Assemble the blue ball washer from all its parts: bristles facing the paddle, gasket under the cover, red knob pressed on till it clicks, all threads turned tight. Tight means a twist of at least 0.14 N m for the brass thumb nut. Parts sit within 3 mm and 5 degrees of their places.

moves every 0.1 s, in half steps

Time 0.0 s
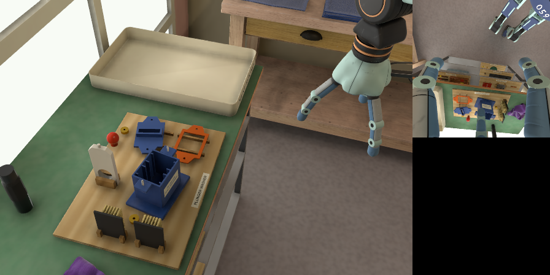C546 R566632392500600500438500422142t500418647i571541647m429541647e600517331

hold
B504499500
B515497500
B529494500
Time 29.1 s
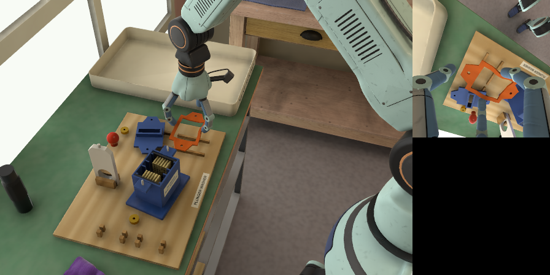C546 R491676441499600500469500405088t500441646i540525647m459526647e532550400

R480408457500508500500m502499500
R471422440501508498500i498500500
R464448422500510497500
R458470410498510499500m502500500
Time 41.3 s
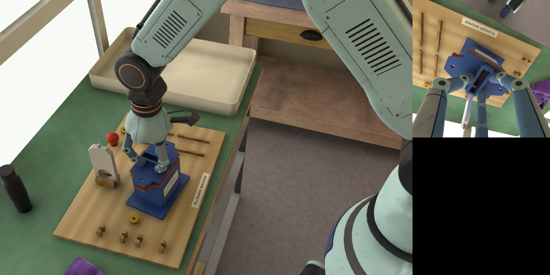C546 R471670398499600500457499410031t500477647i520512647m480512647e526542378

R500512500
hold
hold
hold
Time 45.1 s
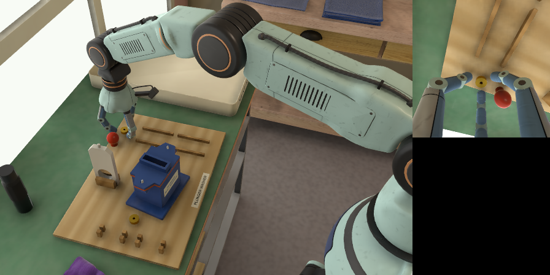C546 R445696449500600500460500408039t500473646i524514646m477513647e509597403

Rt500501500i499499500m501500500
Rm499501500
hold
Rt500504500i497498500m503498500
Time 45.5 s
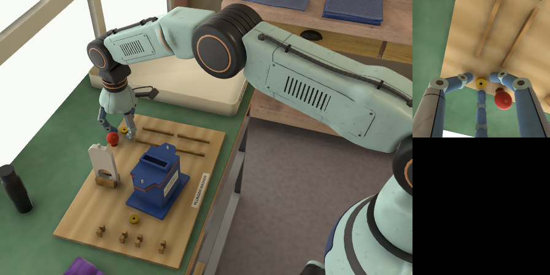C546 R445696449500600500460500408036t500474646i523513646m478513646e509597403

Ri496498500m503498500
Rt500505500i496498500
Rt500504500i496498500m503498500
Rt500504500i496498500m503498500
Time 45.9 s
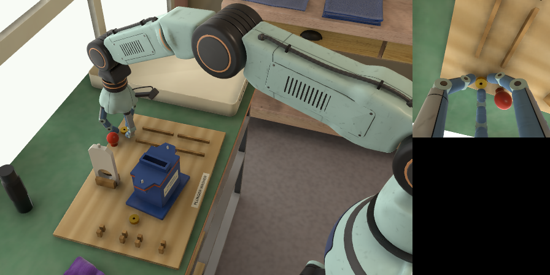C546 R445696449500600500460500408027t500480646i519510646m481511646e509597403

Rt500504500i496498500m503498500
Rt500504500i496498500m503498500
Rt500504500i496498500m503498500
Rt500501500i499500500m499500500
Rt500503498i495497497m504498498
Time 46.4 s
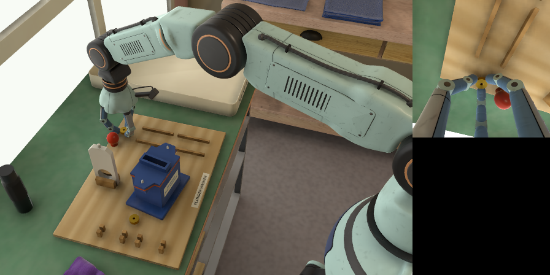C546 R445696449500600500460500408020t500483647i515509647m484510647e509597403

Rt500506497i491494495m509495496
Rt500509496i489493494m511494494
Ri490493495
Ri490494495
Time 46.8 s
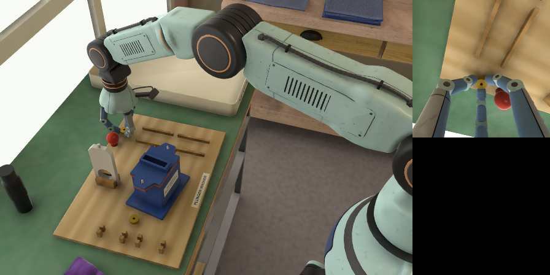C546 R445696449500600500460500408018t500484646i514508646m485509646e509597403

Rm509494496
hold
hold
R500486500
